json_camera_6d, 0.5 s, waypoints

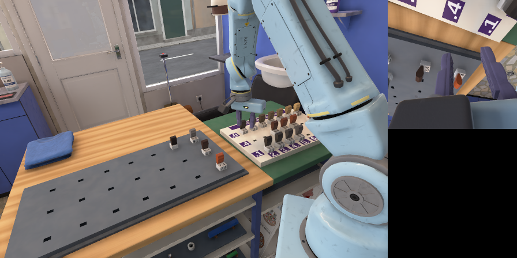R 163 -23 781, 10 87 48, 84 19 -51, 34. Base. Camera 495, -10 -87 -48
{"arm": {"position": [0.163, -0.023, 0.781], "rotation": [0.537, -0.449, 0.714, 0.838, 0.188, -0.512], "gripper": 0.034}, "base": [0.000, 0.000, 0.000]}

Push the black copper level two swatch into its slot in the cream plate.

{"arm": {"position": [0.090, -0.019, 0.799], "rotation": [0.973, -0.186, 0.138, 0.210, 0.454, -0.866], "gripper": 0.034}, "base": [0.000, 0.000, 0.000]}
